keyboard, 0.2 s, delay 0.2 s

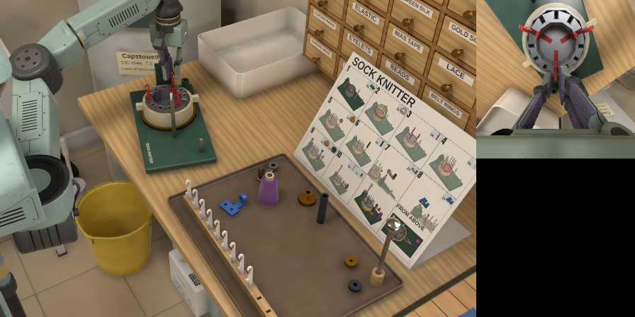R -160 886 1290, 1 100 0, -96 1 27, 12. Base. Camera 1016, 1 68 73, 100 -2 0

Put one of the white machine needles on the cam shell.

> d7 r21 s13 q3
